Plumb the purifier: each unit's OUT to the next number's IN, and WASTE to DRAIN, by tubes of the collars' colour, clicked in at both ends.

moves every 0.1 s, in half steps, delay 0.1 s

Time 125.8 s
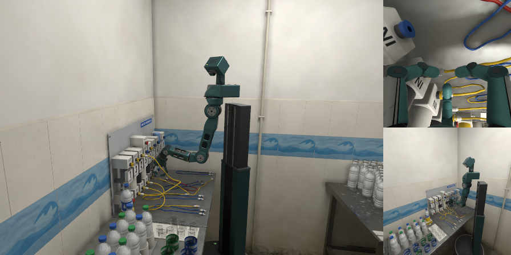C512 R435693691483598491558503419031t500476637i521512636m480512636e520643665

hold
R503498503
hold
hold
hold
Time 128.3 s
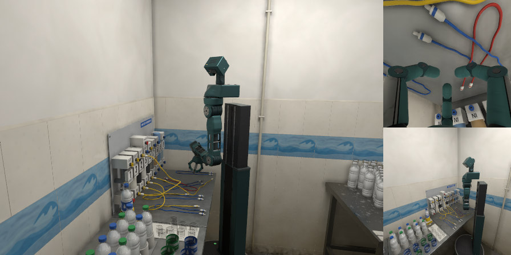C512 R510696723472596510408476470031t500476637i521512636m480512636e540645654

R556502522501552501500
R540500515501536501500
R522500509500518500500
hold
hold
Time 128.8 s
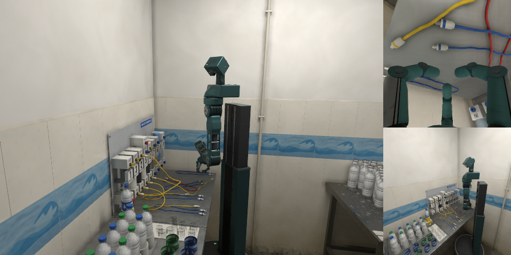C512 R519696727475595518403475497031t500476637i521512636m480512636e539645654

hold
R472502486500478489500
R443502470500458479500
R427502458500448473500
R433502460500450476500
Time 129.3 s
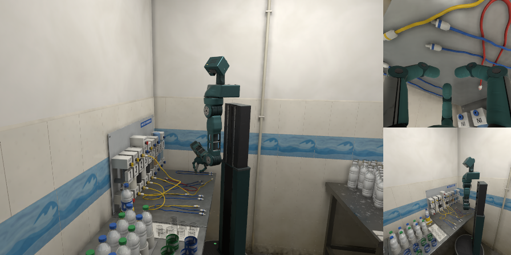C512 R510696721484598513404487474031t500476637i521512636m480512636e540645656

R458502475499466486500
hold
hold
hold
hold
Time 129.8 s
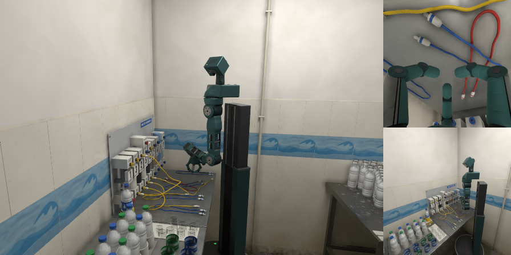C512 R504696718488599511408493460031t500476637i521512636m480512636e540645657

R500502500
B497500496
B488500484
B476501466
R509500505 B464502448
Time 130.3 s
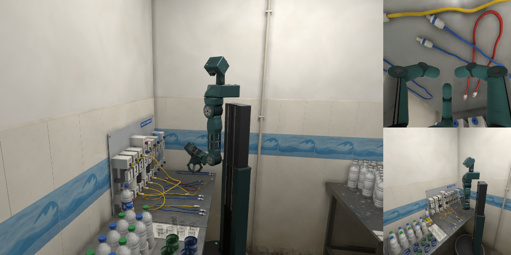C512 R510697721489599512407494464031t500476637i521512636m480512636e544645659

R510498506 B455503437
B450503433
B451503433
B455503438
B464502449
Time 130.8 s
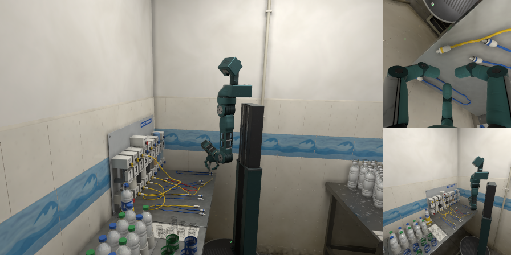C512 R548697738491599513401493487031t500476637i521512636m480512636e565645669

B474501465
B487501483
R496500498
hold
hold
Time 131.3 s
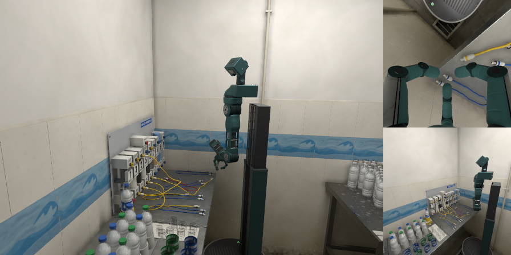C512 R559697740492599514400493493031t500476637i521512636m480512636e572645671

hold
hold
hold
hold
hold
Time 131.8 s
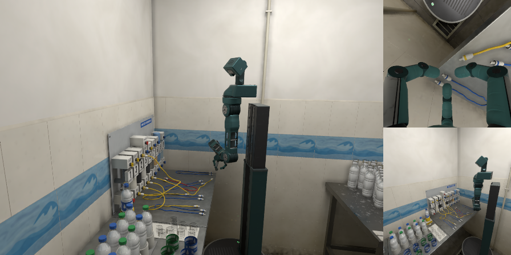C512 R559697740492599514400493493031t500476637i521512636m480512636e572645671

hold
R463502489498478490500 B500500500
R431510479493458480500
R421540475493450475500
R438566478493456480500
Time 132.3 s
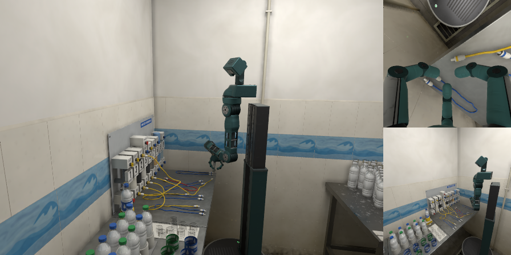C512 R548700737501599510404504471031t500476637i521512636m480512636e571645674

R465554485497472488500
R487522495
hold
R503500499
R503502499
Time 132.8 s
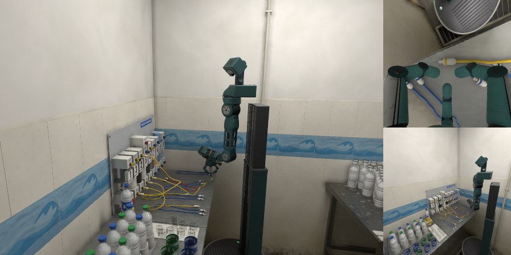C512 R544707735505599509409508459031t500476637i521512636m480512636e570645675

R503516497499502502500
R506530492
R509538489497502501500
R509540489
R508538492
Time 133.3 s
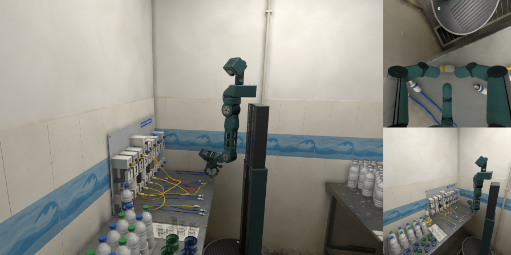C512 R545714733504600507408507460031t500476637i521512636m480512636e570645674

R504534495
R500524500
R498514499
R497506501
R500502500
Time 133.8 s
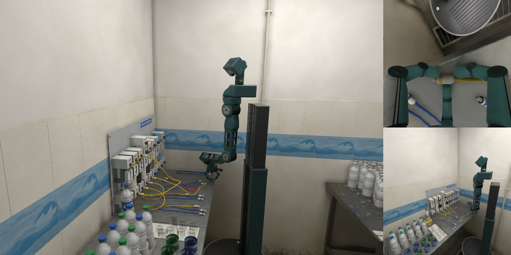C512 R545720732504600508408507460031t500476637i521512636m480512636e570645675

hold
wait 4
R499500497
hold
hold
hold
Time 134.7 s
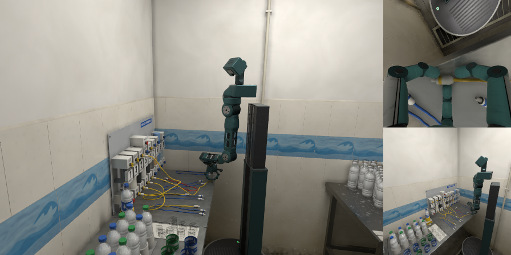C512 R545720732504600508408507460031t500476637i521512636m480512636e570645675

Rt500504500i496498500m504497500
hold
Rt500504500i496498500m504497500
Rt500504500i496498500m504497500
Rt500504500i496498500m501500500
Rt500499500i495497500
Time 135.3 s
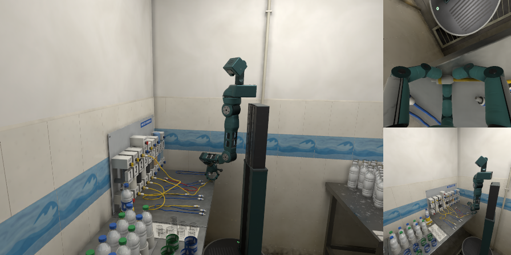C512 R545720732504600508408507460021t500481637i516510637m484509637e570645675

hold
Ri495497499m500500499
Rt500505497i495497496m506497496
Rt500512493i488493489m515492489
Rt500517489i481489482m522487482
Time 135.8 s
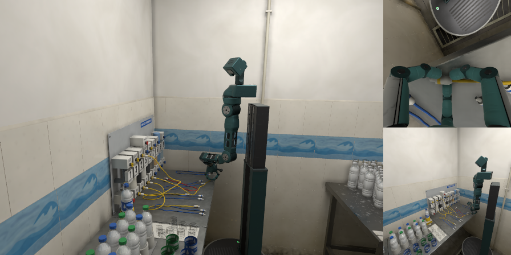C512 R545720732504600508408507460017t500483636i512507636m484509636e570645675

Rt500516489i481489482m523487481
Ri482490485
Rt500512491m524486481
Rt500511492i485491488m523487483
Rt500508495i489493492m519489487
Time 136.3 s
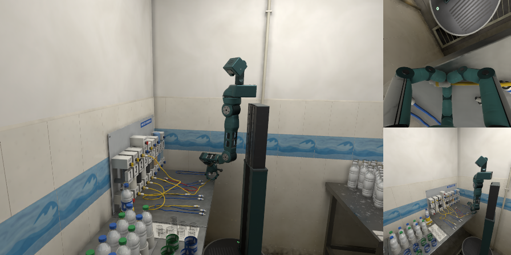C512 R545720732504600508408507460010t500489633i508504632m484509636e570645675

hold
Ri488493492
hold
hold
hold
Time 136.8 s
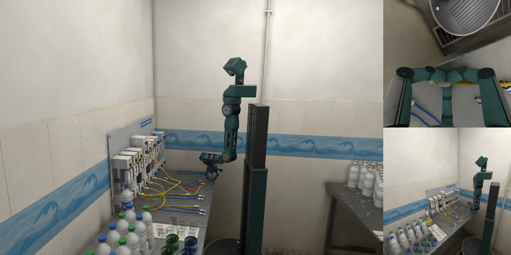C512 R545720732504600508408507460010t500489634i508504633m483510637e570645675

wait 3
R489478511502490496500
R474454520505478493500
R458424521507466490500
R452404510508458486500
R449392492511454485500t500509494i487492490m521488485
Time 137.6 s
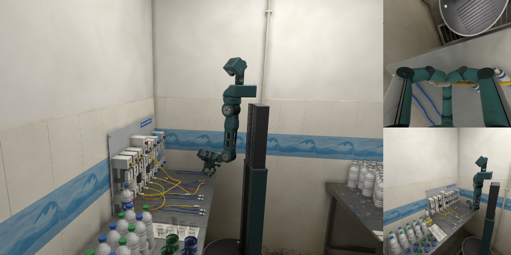C512 R538706736509599513420515442010t500489634i508504633m483510637e569645675

R452392469512454488500t500511492i485491488m523487483
R457394452510452491500t500513491i483490486m525485480
R463396443509452493500t500513489i482490484m526485478
R466400438509450495500t500513490
R465402435508450497500m527484478
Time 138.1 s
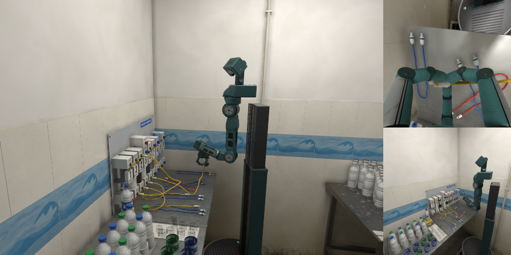C512 R527679725509596527452528417008t500490633i507504633m483510637e574645673

R460406431507448499500
R454414429506448500500
R441430423504450502500
R429446422500454504500
R416462421498460506500
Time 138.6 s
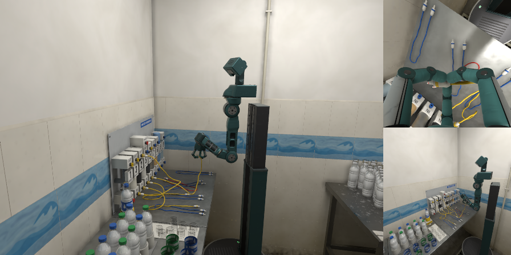C512 R513658707494594533491532406008t500490633i507504633m483510637e570645675

R410474421494464504500
R407482417494468504500
R407486417492472503500
R410486416493476501500
R414484416493476501500
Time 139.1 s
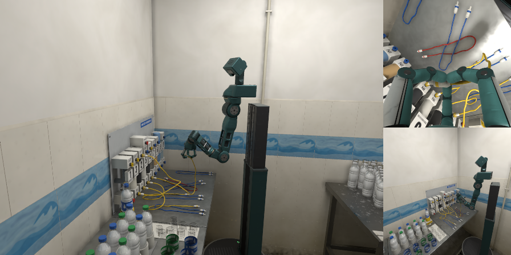C512 R489653686484595526516528405008t500490633i507504633m483510637e552643669

R417480413493476501500
R420476412494476500500
R423474411492478499500
R424474407491478501500
R430474403490478502500
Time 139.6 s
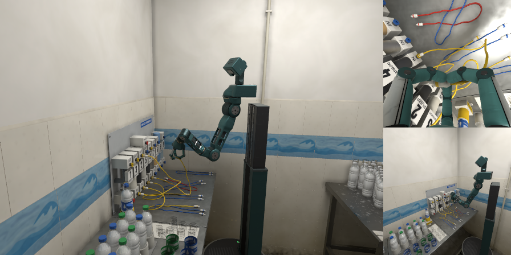C512 R468648663480597517535523409008t500491633i507504633m483510637e534636659

R434474400488476503500
R432476404487478505500
R426480408487478505500
R417484415489480506500
R409486422490480504500
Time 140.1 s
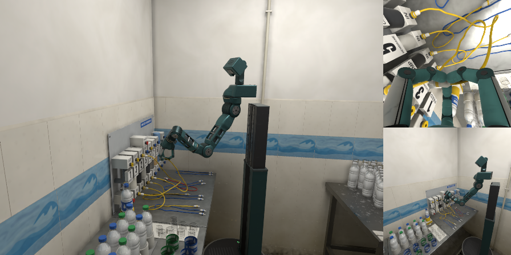C512 R449642638475597503551516416008t500491633i507504633m483510637e521625648

R401490432490482504500
R396492443489484506500
R413496459491488505500
R438498476494492504500
R467500490495496502500
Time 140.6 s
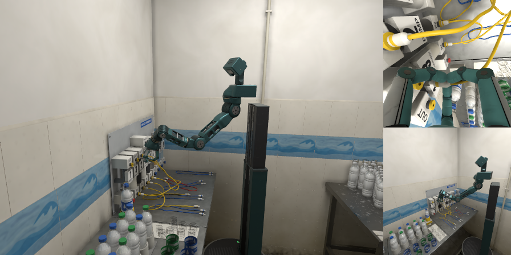C512 R427641625473596494561512422008t500491633i507504633m483510637e508610643

R489498500497498503500
Rt500511492i484491486m526485479
Rt500508495i488493491m522487485
hold
Rm522487484
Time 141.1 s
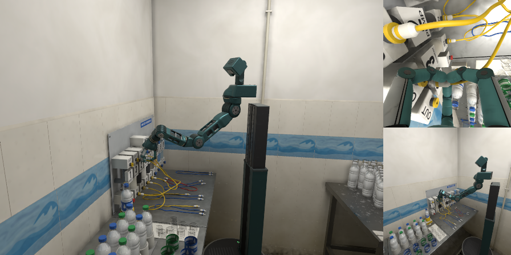C512 R425640625472596492562512422008t500490634i507504633m483510638e508610643

hold
R500500500
hold
hold
hold
hold
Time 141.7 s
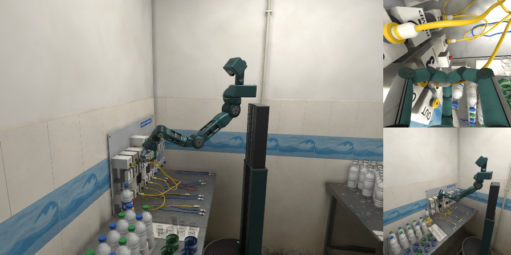C512 R425640625472596492562512422008t500490634i507504633m483510638e508610643

hold
R490500502500502496500
R485500505499504493500
R483498504
R488500502499500497500
R488498502
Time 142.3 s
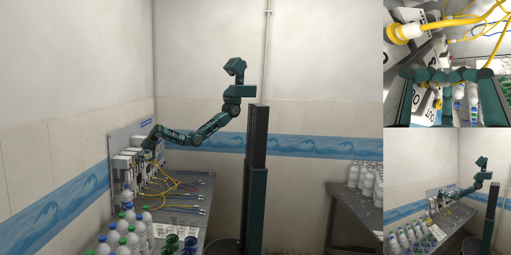C512 R423641625475596492561509421008t500490634i507504633m483510638e505606643

R490498502
R488498502
R486498503t500510493i486492488m525486481
R486498503t500512491i484491485m526485478
Rt500513490i482490483m528484476
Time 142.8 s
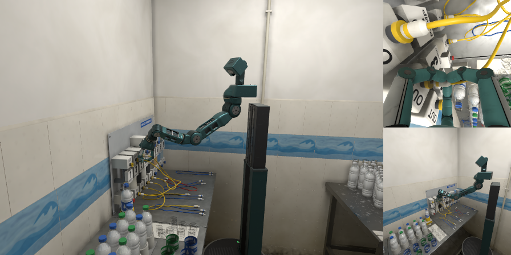C512 R421641625476597492561509422008t500491634i507504633m483510638e503603643

hold
hold
hold
R486496503
R481496503
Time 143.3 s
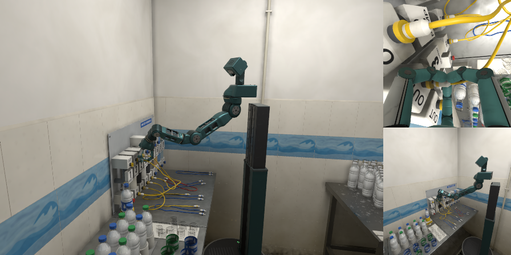C512 R421640626476597492561509422008t500491634i507504633m483510638e503603643

R477496503
R472496505
R465496505
R464496504
hold
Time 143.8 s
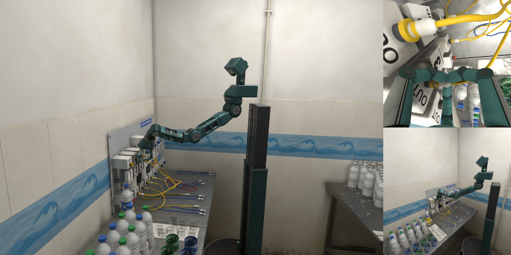C512 R419641626477597492562509422008t500491634i507504633m483510638e501600643

hold
R471496503
hold
hold
R480496502
R489498500
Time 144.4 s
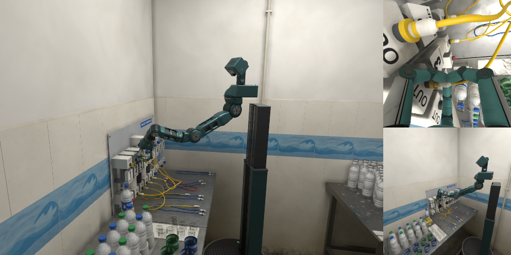C512 R419641626476597492562509422008t500491634i507504633m483510638e501601644

R498498499
R505500498
R507500499
hold
hold
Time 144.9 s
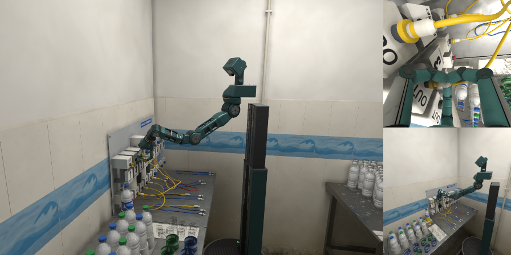C512 R419641626475596492561509421007t500491634i506503633m483510638e503603644

R503500497
Rt500506494i489494490m522487483
R502500496t500495500i503502499m509495493
Rt500487503i513507503m499501498
R502500496t500486503i515508503m497502498
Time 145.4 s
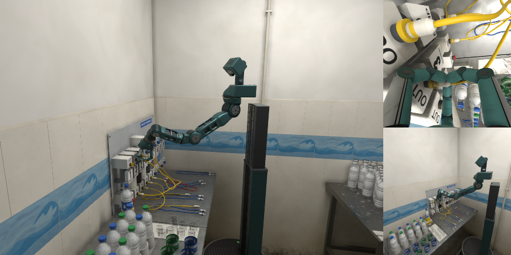C512 R419641626475597492561509421014t500486634i509505633m482510638e503603643

R502500496t500487504i515508504
R501494498t500491502i511506502
R502490501t500494501i504502501
R507484503i501500500
R514478504i498499500
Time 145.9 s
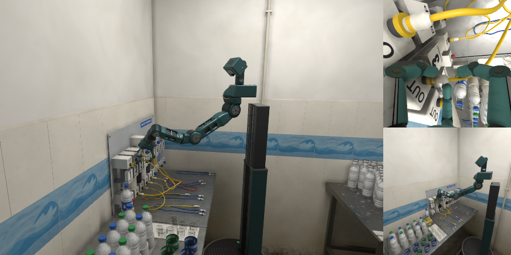C512 R420639624475597492561509422035t500473637i524514637m480512636e503603643

R523470503t500500499
R529470499t500503499i497498499
R520480498t500504499
hold
Rt500502500
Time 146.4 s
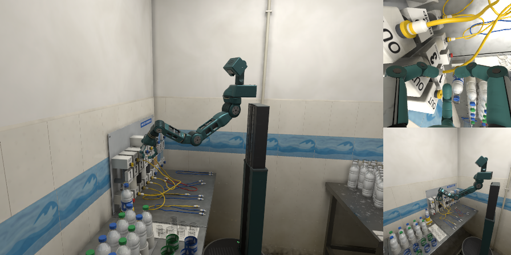C512 R425634625475596492561509421031t500476636i520512636m480512636e505605643

hold
hold
hold
R517496501488508503500
R537494500474516506500
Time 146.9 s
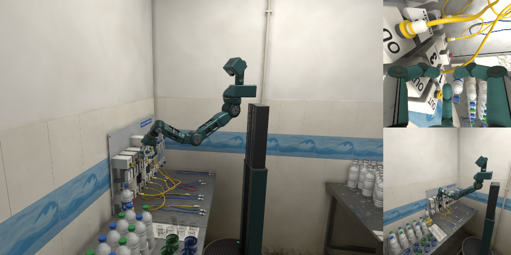C512 R426633624474596489560507420031t500476637i520512636m480512636e505606643

R556496502459524509500
R566496502448528510500
R567500507444532509500
R560502512443534506500
R552506520444536504500
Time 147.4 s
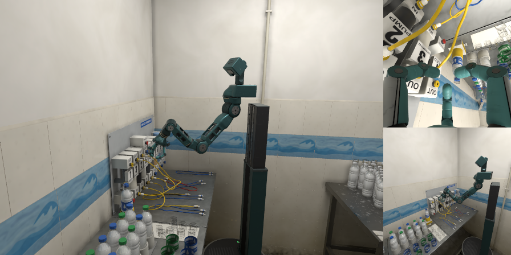C512 R441632624459581459539474411031t500476637i520512636m480512636e517624652

R545508528445540503500
R538510538447542502500
R535510545448542500500
R536510554450544496500
R537510561450544494500
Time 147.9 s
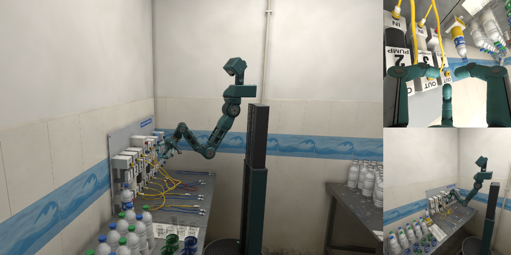C512 R451634634439557445508435424031t500476637i520512636m480512636e533636665

R538512568451546492500
R541516572454548491500
R543518573455548488500
R543520573456548486500
R544522571459550485500
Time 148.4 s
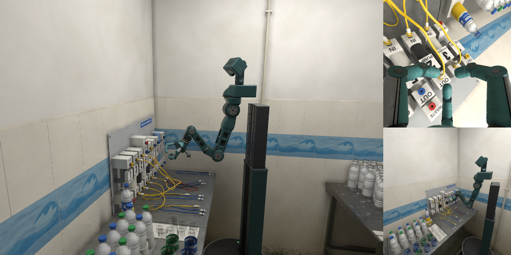C512 R461638652421541455476411461031t500476637i520512636m480512636e551643674

R542528570459550483500
R541536567460550481500
R539542567464552478500
R538548559465552474500
R536556554466552473500
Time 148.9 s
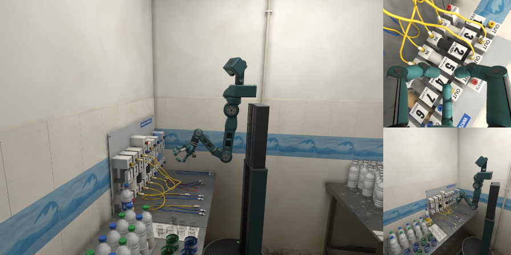C512 R472647670413544479453412509031t500476637i520512636m480512636e566645675

R536564548469550470500
R537570542470550468500
R538574529471550466500
R540576519472548464500
R543576507473546460500
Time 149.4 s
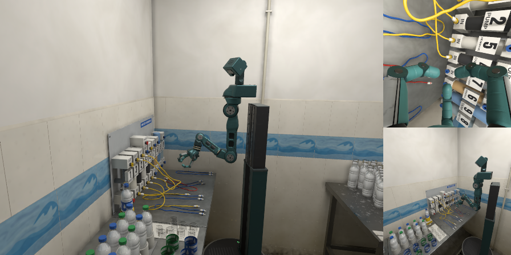C512 R482666680424565501445436553031t500476637i520512636m480512636e574645674

R545574497474546459500
R549574482476546455500
R550572474476544453500
R551570467480542450500
R548566464482542449500
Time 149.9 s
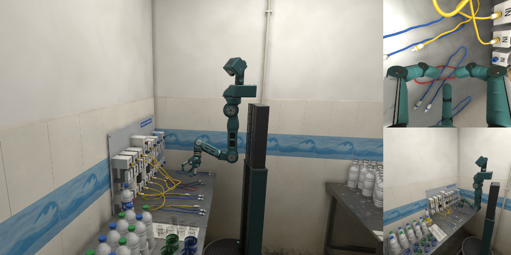C512 R495685675457590508455471584031t500476637i520512636m480512636e575645674

R539564460485540448500
R525564461488538447500
R497566466488538445500
R470562474490538448500
R452546486490530461500
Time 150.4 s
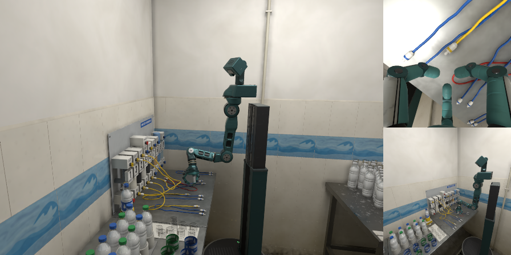C512 R500702666505600504480497598031t500476637i520512636m480512636e559644676

R451530497493520475500
R469514502497510488500
hold
hold
hold
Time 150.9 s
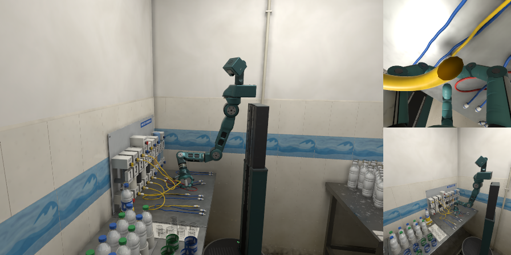C512 R493706665518598500490502599031t500476637i520512636m480512636e546642677

hold
hold
R497518503500502500500
R495534502
R496542500500502500500
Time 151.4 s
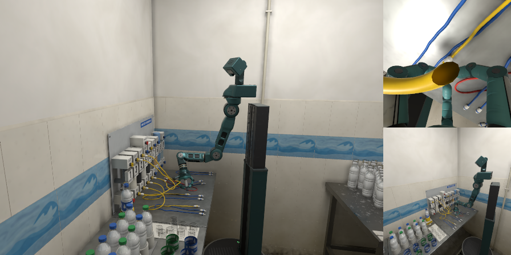C512 R493710666518598500490502600031t500476637i520512636m480512636e546642677

R496542500
R498540499
R497532501
R500520500
R499510502
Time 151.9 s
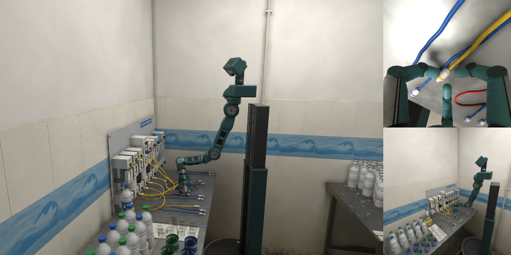C512 R492718666518598500491502600031t500476637i520512636m480512636e543641677

R501504509500498500500
R501502518500494500500
R503500523500492500500
R503500523500492500500
R501500524500492500500
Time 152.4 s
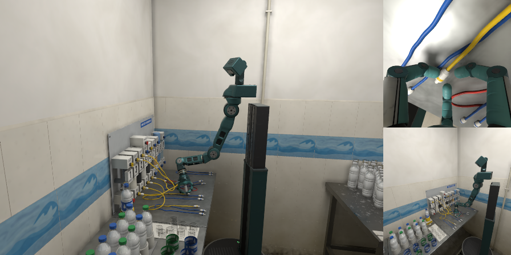C512 R492719670517598500486502599031t500476637i520512636m480512636e542640679

R502500520500492500500
R500500511
R501502498
R500504496
R500504496
